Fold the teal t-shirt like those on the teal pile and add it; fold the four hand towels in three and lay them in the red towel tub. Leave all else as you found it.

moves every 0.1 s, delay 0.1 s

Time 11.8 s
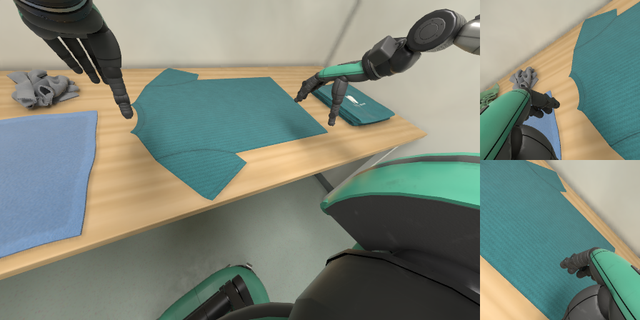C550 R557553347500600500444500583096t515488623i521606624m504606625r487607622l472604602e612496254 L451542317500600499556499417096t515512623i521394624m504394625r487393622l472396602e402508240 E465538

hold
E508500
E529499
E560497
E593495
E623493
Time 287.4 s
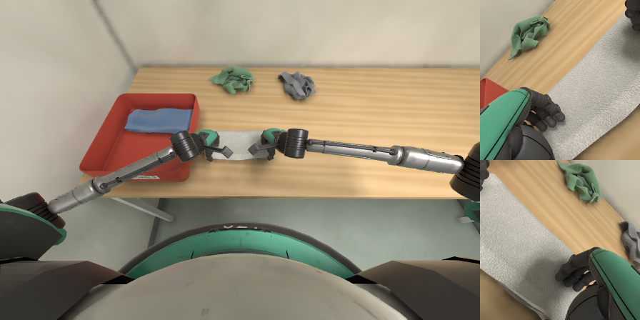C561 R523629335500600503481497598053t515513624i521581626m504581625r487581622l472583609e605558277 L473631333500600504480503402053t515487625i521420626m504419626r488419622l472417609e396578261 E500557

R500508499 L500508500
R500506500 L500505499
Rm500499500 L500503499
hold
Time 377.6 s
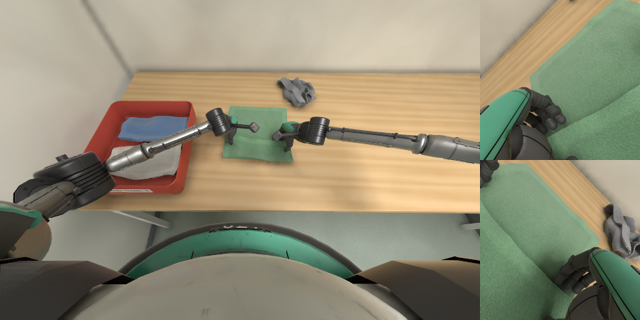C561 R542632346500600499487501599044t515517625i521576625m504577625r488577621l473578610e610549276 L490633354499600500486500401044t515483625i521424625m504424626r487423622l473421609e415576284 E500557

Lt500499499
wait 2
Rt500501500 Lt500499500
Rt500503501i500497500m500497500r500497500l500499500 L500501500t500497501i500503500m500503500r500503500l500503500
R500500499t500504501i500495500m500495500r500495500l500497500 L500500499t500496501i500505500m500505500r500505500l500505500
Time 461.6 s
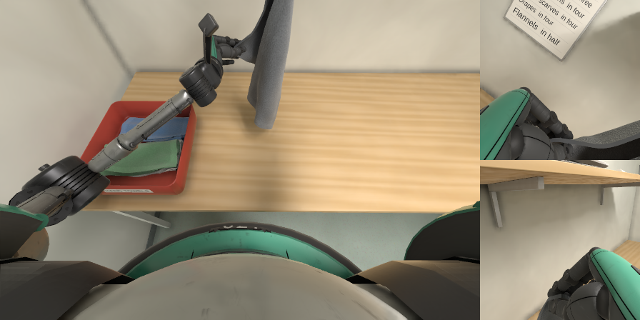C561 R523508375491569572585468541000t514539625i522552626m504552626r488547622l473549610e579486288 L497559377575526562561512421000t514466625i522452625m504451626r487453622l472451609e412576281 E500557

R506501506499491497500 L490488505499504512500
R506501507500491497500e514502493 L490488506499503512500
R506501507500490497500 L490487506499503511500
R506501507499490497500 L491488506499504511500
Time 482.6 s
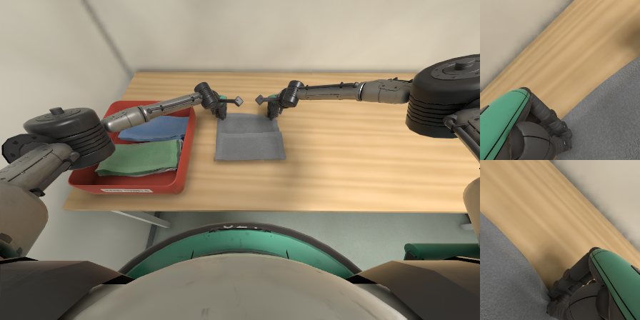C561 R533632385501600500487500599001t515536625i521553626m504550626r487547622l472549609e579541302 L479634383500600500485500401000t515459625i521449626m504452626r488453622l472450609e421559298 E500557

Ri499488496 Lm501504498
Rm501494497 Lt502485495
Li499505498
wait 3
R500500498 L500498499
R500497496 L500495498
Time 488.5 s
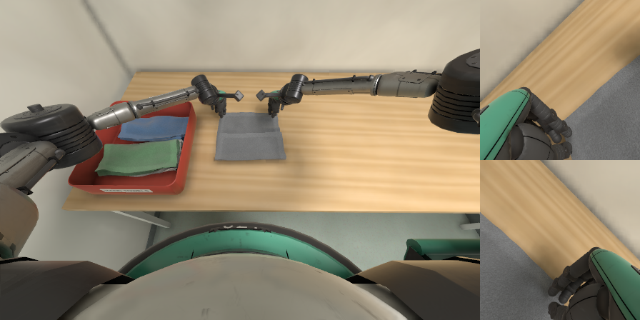C561 R533625381501600500486500599022t514527624i523566627m504563626r487567623l471565611e585536300 L479626380500600500485500401021t514473625i522436628m504438625r487434622l471433610e417557297 E500557

R501500505t501493500m500509500r500507499l501509499 L502500506t501507499i499491498m500489500r500492499l501491499
R501500505i499502499m500505500l501506499 L503500507l501496499
R501500505t501500500 L503501507t500500501
R502500505 L503501506t500499500m500499500
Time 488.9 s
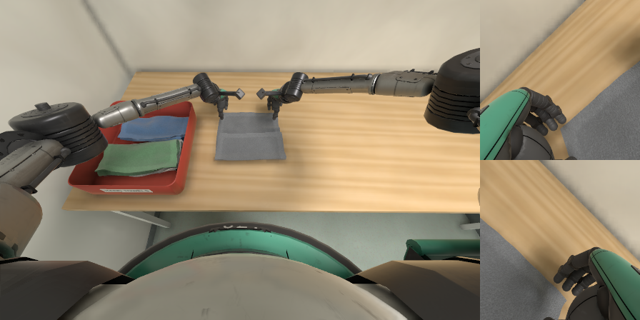C561 R533625383501600500486501599045t514516624i522577626m504575626r488576622l472577609e584536300 L480626382500600500485500401045t515484624i521423625m504424625r487425621l472422609e419557298 E500557

R502500505 L503501506i500501500
R501501504t501501500i499499500e496499502 L503501506
R501502504e495499502 L502502506
R501503504 L502504506
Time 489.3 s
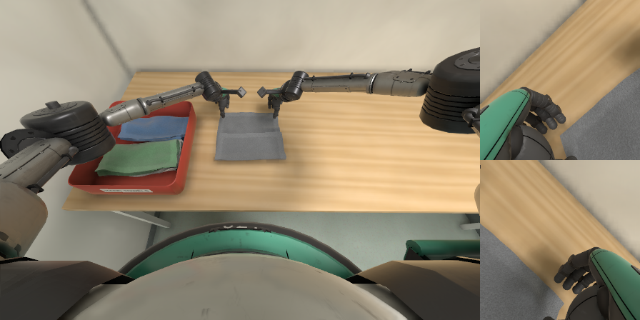C561 R534626385501600499487501599045t515516624i521577625m504576625r487577622l472579609e582537301 L481627385500600500485500401044t515483624i521424625m504423625r487423621l472421609e422557299 E500557

R501504503 L502505505
R501506502 L501507503
R501506502 L501506502
R500507501 L501506502
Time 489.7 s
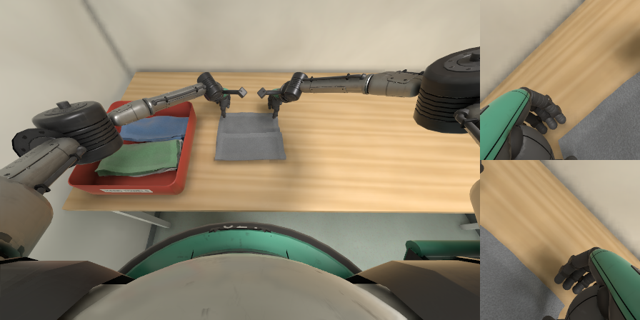C561 R534628387501600499486501599044t515517624i521576625m504576625r487577622l472579609e580538302 L482629387500600500485500401044t515483624i521424625m504423625r487423621l472421609e425558300 E500557

R500507501 L501507502
R500506501 L501506501
R500506500 L500506500
R500505500 L500505500
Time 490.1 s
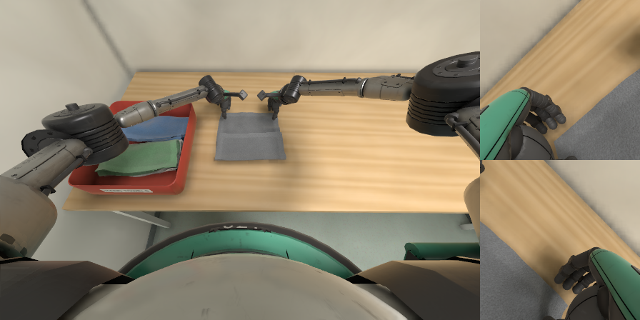C561 R534630387501600499486501599044t515517624i521576625m504576625r487577622l472579609e579540302 L482632388500600500485500401044t515483624i521424625m504423625r487423621l472421609e428559300 E500557

hold
R500501500 L500501500
hold
hold
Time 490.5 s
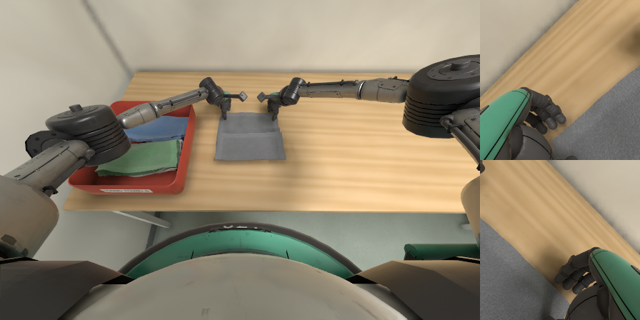C561 R534632387501600500486501599044t515517624i521576625m504576625r487577622l472579609e579541302 L482633388500600500485500401044t515483624i521424625m504423625r487423621l472421609e428559300 E500557

hold
R500500500 L500500500
R500501500 L500501500
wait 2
L500500499
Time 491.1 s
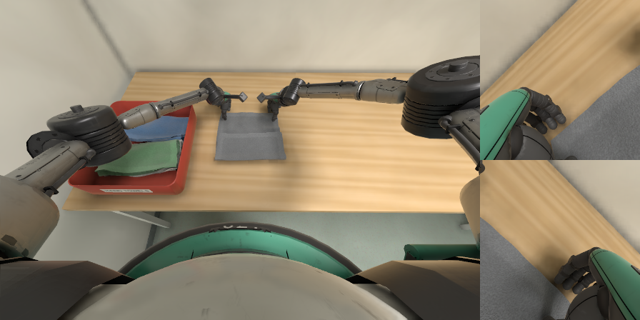C561 R534632387501600500486501599044t515517624i521576625m504576625r487577622l472579609e578541302 L482634388500600500485500401044t515483624i521424625m504423625r487423621l472421609e429560300 E500557

hold
hold
R500501499 L500500500
R500502499 L500501500
L500501500
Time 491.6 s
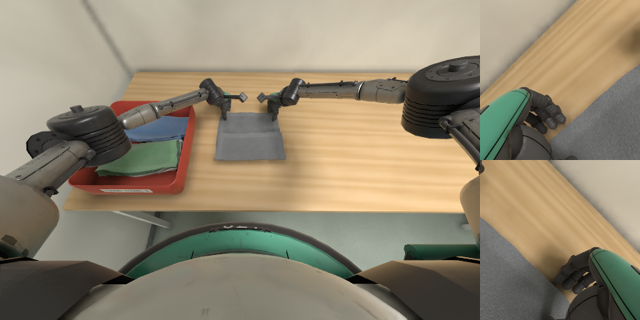C561 R534633387501600500486501599044t515517624i521576625m504576625r487577622l472579609e578541302 L482634388500600501485500401044t515483624i521424625m504423625r487423621l472421609e429560300 E500557

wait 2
R500502500 L500501500t500500501
Rt500499501 L500502500
R500502500
hold
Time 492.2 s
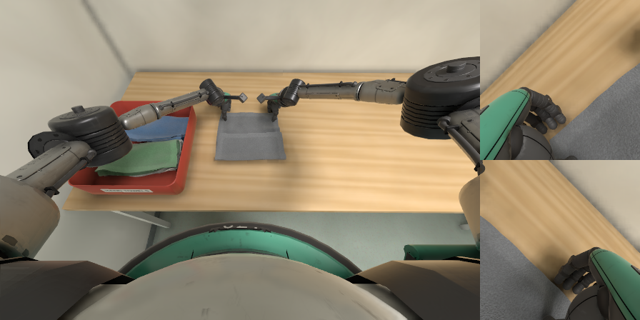C561 R534633387501600499486501599043t515518624i521576625m504576625r487577622l472579609e578542302 L482635388500600501485501401044t515482625i521424625m504423625r487423621l472421609e429560300 E500557

Rt500499500 Lt501501500
hold
Rt500503500i500497500m500497500r500497500l500497500 Lt500497500i500502500m500503500r500502500l500504500
R501502499t500509500i500492500m500491500r500491500l500491500 L500502499t500491500i500508500m500508500r500508500l500509500
R501502498t500512500i500488500m500488500r500488500l500488500 L499502498t500488500i500511500m500512500r500512500l500512500
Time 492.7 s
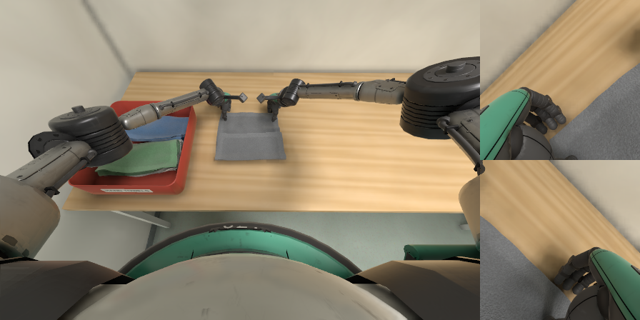C560 R534633387501600499486501599039t514519625i521573625m504573626r487574622l472575609e578542302 L483635388500600500485500401039t514481625i521427625m504427625r487426621l472426609e429560300 E500557

R501502498t501504500i500498500m500499500r500494500l500494500 L499502497t501497499i500502500m500502500r500506500l501504500
R501503498t501509498i500496499m500498499r500494500l500495500 L499502498t501493499i500502500m500501500r500505500l501504500
R501503498t502513497i500494499m500497499r500495500l500495500 L499502498t501489497i499504499m500502499r500504500l500504500
R501502497 L499501497t501487498i499507499l500504500
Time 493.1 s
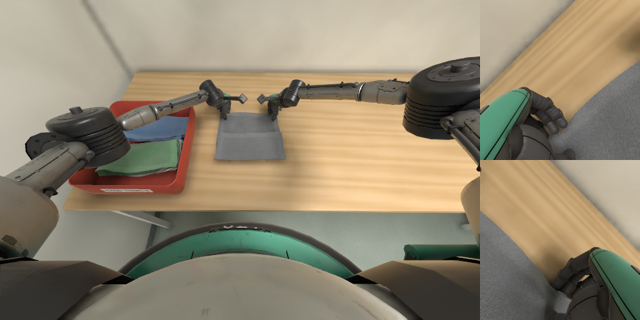C560 R534633386501600499486501599022t515529623i521566625m504567625r487564622l472566609e579541302 L482635387500600500485500401024t515471624i521433625m504432625r487435621l473433609e428560299 E500557

R501502497t501509498i500495499 L499501497t501490498
R501501497t500505499i500497499m500498500r500498500l500498500 L499501498m500502500r500502500l500501500e497497501
R501501498t500504499i500497499m500497499r500498500 L500500498t500497499i500503500m500503500r500502500l500502500
R501501498t501504499 L500500498r500502500
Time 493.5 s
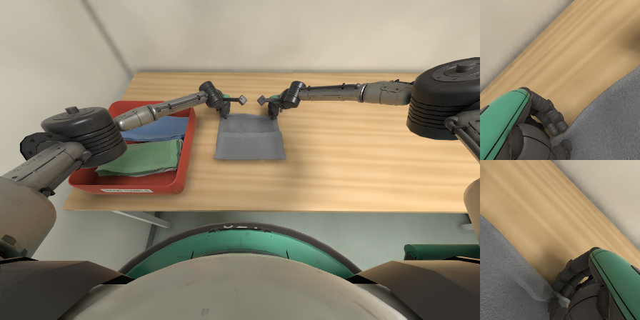C561 R535633385501600500486501599011t515537622i521562624m504564625r487561622l472562609e581541301 L482635385500600501485501401010t516462622i520438624m504436624r487438621l472436609e426559299 E500557

Rr500498500l500499500 Lt500497500m500502500r500502500l500502500
Rm500498500 Li500502500m500502500r500502500l500502500
Rt500502500 Lt500500501r500502500l500502500
Lt500501501i500501500r500503500l500503500
Rt500501500l500499500 Lt500502501
Ri500497500r500499500 Lt500503501r500502500l500502500
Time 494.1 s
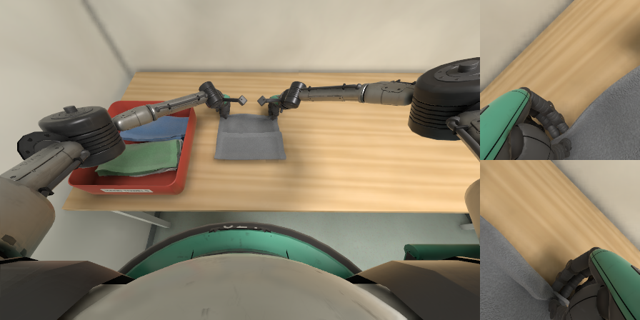C561 R535633384501600500487500599010t515537622i521562625m504562625r487559622l472561609e581541301 L482635385500600501485501401007t516461623i520440625m504439624r487442621l472441609e426559299 E500557

Rt500499501i500498500 Lt500503501i501500500
Rt501502500i500496500 Lt500499500i500501500m500501500
Rt501505499i500495499m500497499r500499500l501499500 Lt500495498i500504499m500503500
Lt500494498r500501500
Rt501506498i500495498m500497499r500499500l500498500 Lt500494498i500504499l500501500
Rr500499500
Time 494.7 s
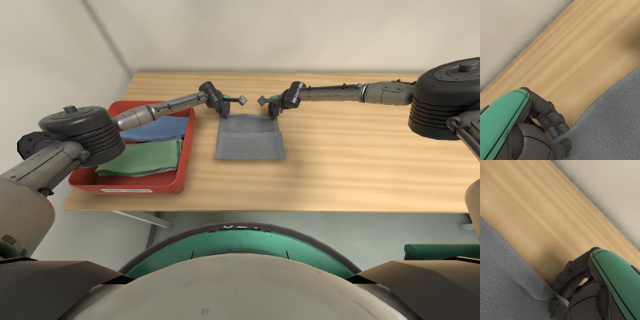C561 R535633384501600500486500599008t515538622i521561625m504561624r487557622l472559609e581541301 L482635385500600501485501401004t516460623i521442625m504441625r487444621l472442609e426559299 E500557

Lm500502499r500501500
Lt501494498i500504499
Rm500498500
Ll500501500
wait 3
R500499499 L500497499
R500496498 L500494497
R501491496 L500490496
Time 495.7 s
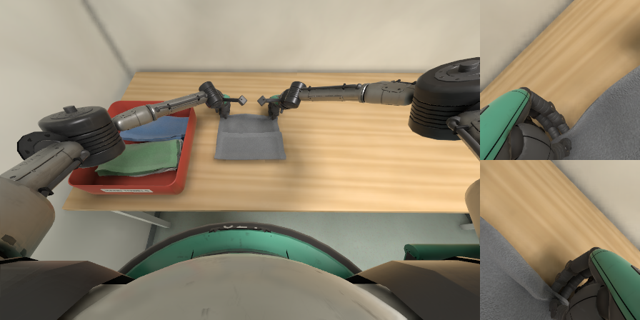C561 R534633384501600500486501599007t514538622i521560625m504560625r487557622l472558609e581541301 L482635385500600500485500401004t516460623i521442625m504441624r487445621l472443609e425559299 E500557

R501487495 L500487495
R500485495e507487498 L500486494
R499486494 L500486494
R500489495 L500489496
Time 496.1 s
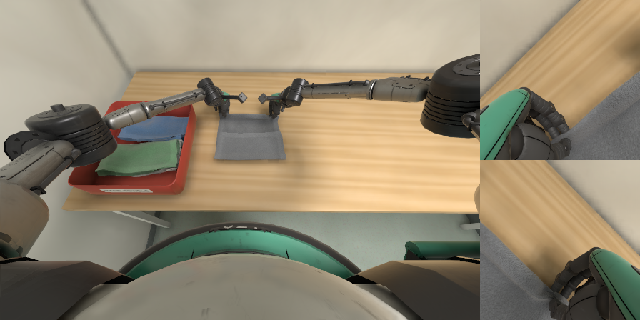C561 R535629382501600500486500599006t515539622i521560624m504560625r487557622l472558609e584538300 L482630383500600501486501401004t516460623i521442625m504441624r487445621l472443609e422558299 E500557

R500493497 L499492497
R500495499
hold
hold
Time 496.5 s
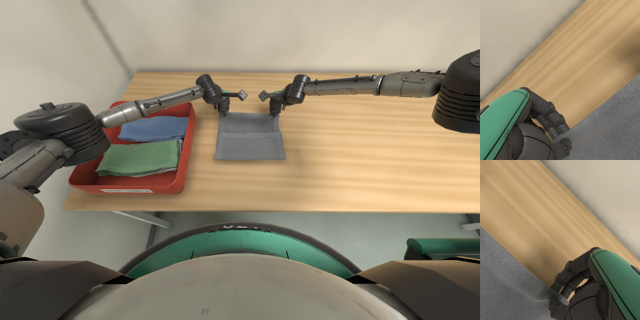C561 R534625381501600500486500599006t515539622i521560624m504560625r487557622l472558609e586535300 L482627382500600501485501401004t516460623i521442625m504441624r487445621l472443609e420557298 E500557

hold
R500497499501500500500 L501496499501500500500
R500493498503500500500 L500492497503500500500
R501487494505500500500 L500487493505500500500
R500484487507500500500 L499484487507500500500
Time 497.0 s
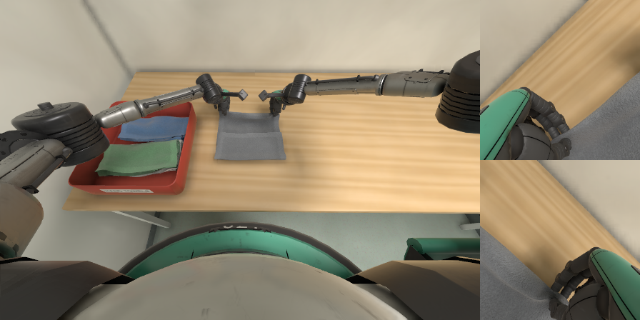C561 R535624380501600502487499599006t515539622i521560624m504560625r487557622l472558609e587535299 L482625381500600502485502401004t516460623i521442625m504441624r487445621l472443609e419557298 E500557

R500483480508500500500 L500483480508500500500
R500485475509500500500 L499485474508500500500
R500489473508500500500m500498499e522499485 L500489471508500500500e478500488
R500493471507500500500e518500486 L500493469507500500500
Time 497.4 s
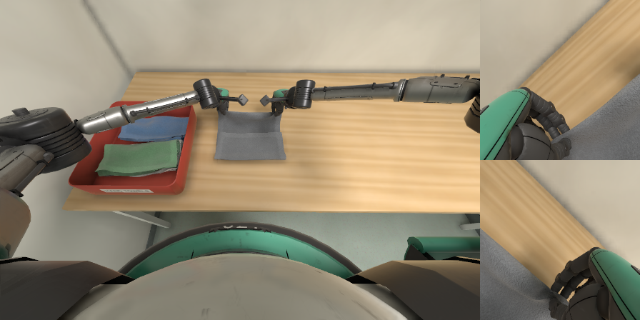C561 R535617374501599513487487598006t515539622i521560624m504560625r487557622l472558609e596534294 L482619374500599513485513402003t516460622i521442625m504441624r487445621l472443609e410557294 E500557

R500496470506500500500 L499496469507500500500
R501499470506500500500 L499499469506500500500
R501501470506500500500 L500503468506500500500
R500504470506500500500 L500504468506500500500
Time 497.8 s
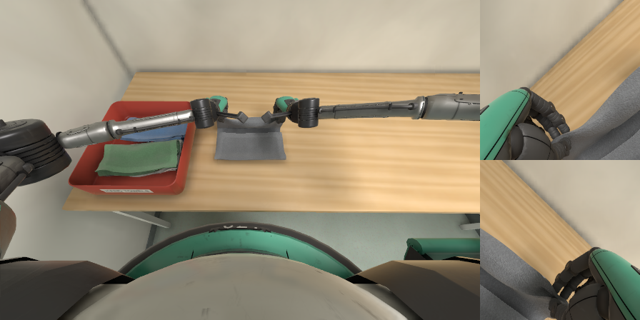C561 R535615360501597524487476596005t515539622i521559624m504560625r487557622l472558609e605536286 L482616360500597525486525404003t516460622i521441625m504441624r487445621l472443609e401559287 E500557

R500507470507500500500e510510488 L500507469506500501500
R500509471507500500500e508510489 L499509471507500501500e493508489
R500513472507499500500e506513490 L500513472508500500500e494510488
R501516474508500500500e504515492 L499516474508500500500e496512487
